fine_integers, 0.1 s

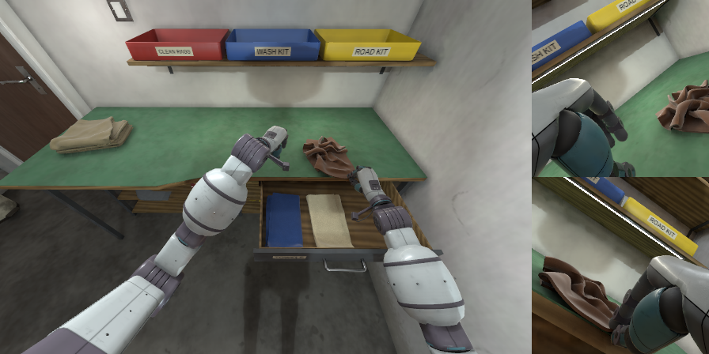R 719 -377 820, 73 0 -68, 68 0 73, 0, tips 19 49 153, 30 64 155, 7 64 154. L 762 -55 938, 43 -17 -89, -82 33 -46, 32, tips 21 -32 153, 30 -84 155, 6 -85 154. Base. Head 0 49. Camera 210 0 1402, 66 0 -75, 0 -100 0
71902,-37699,82027,17351,17412,7570,0,1899,4901,15341,2975,6376,15524,661,6392,15435,76197,-5507,93845,-15817,23297,-5717,3218,2149,-3155,15350,2980,-8367,15470,569,-8460,15404,0,0,0,-7,8485

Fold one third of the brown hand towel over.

71902,-37898,82427,17354,17414,7572,0,2581,8489,13735,2840,3749,14352,671,5392,14908,76196,-5505,93847,-15841,23285,-5688,3206,2146,-3167,15350,2983,-8361,15472,572,-8453,15408,-7,1,0,-2,8482
